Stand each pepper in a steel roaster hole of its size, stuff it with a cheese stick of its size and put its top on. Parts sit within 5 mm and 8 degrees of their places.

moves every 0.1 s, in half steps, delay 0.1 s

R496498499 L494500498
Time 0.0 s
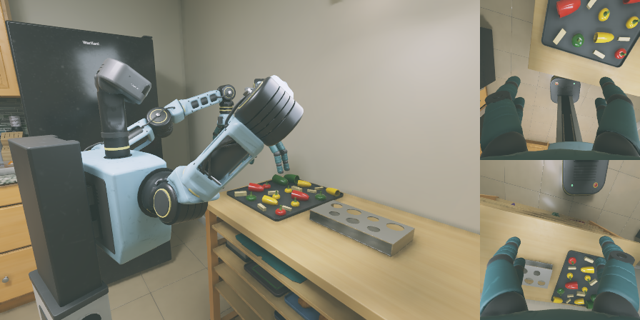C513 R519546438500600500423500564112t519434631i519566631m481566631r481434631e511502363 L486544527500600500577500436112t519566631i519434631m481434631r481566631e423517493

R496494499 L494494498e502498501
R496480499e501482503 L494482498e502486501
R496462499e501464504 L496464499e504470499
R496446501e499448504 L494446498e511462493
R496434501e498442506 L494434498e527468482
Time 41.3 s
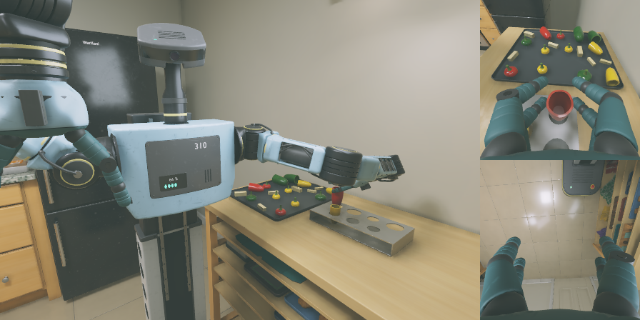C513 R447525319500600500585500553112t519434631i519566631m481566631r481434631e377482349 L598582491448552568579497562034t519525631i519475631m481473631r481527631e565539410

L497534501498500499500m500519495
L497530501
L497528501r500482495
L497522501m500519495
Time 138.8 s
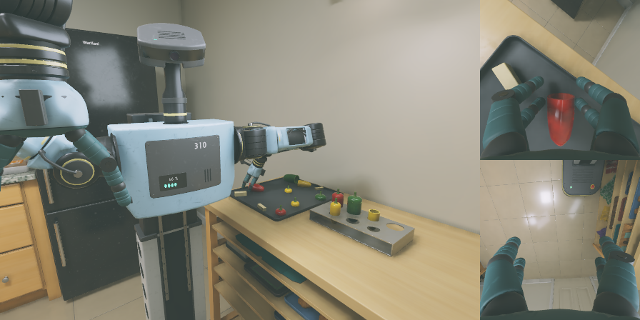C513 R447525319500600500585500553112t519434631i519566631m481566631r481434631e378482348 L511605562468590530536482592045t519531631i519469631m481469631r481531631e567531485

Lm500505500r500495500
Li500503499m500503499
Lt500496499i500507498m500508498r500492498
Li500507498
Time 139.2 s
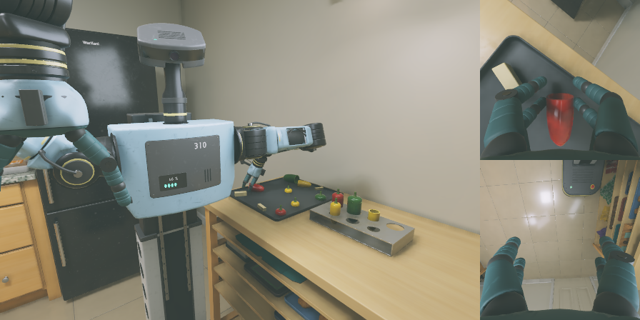C513 R447525319500600500585500553112t519434631i519566631m481566631r481434631e378482348 L511605562468590530536482592036t519526631i519474631m481472631r481528631e567531485

Lt500495499i500508499m500510499r500490498
Lt500502500i500497501m500502500r500498500
Lt500503501m500503501r500497501
Lm500503500
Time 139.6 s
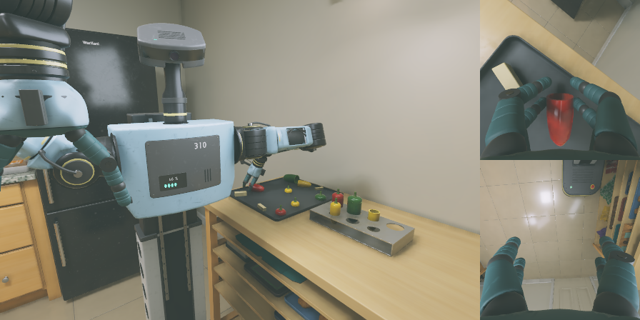C513 R447525319500600500585500553112t519434631i519566631m481566631r481434631e378482348 L511605562468590530536482592026t519522630i519480630m481473631r481528631e567531485

Lm500504500r500496500
Lr500495499
Lm500505499
L500498500r500494499
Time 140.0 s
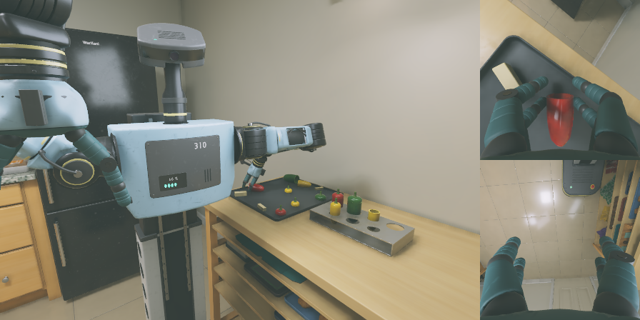C513 R447525319500600500585500553112t519434631i519566631m481566631r481434631e378482348 L511605562468590530536482592034t519525631i519475631m481472632r481528632e567531485

L500488500m500506499r500494499
L500476500r500493499
L505460493m500507499
L513448481500502500500r500493498
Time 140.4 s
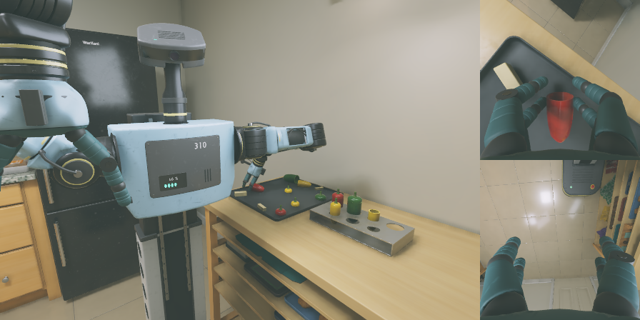C513 R447525319500600500585500553112t519434631i519566631m481566631r481434631e378482348 L511604562468590530536482592034t519526631i519475631m481472632r481528632e568531484

L531442460504504501500r500492498
L549440439505508504500m500508498e544496405
L566446419510514508500e545498370
L576450410515518512500m500509498r500492498
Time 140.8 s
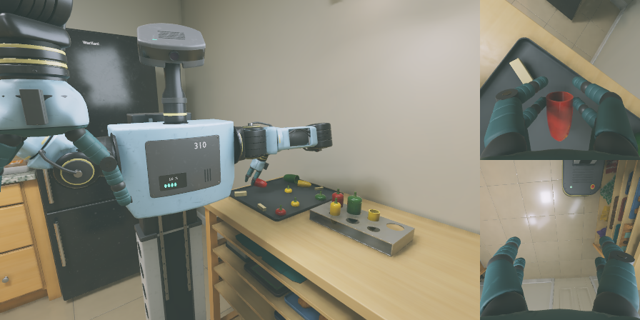C513 R447525319500600500585500553112t519434631i519566631m481566631r481434631e377482348 L516595557468589532538481590034t519526631i519475631m481472632r481527632e572530475

L580456403518522517500m500509498
L583458402519524519500r500491498
L583460402521524520500m500510498
L582460404521524520500
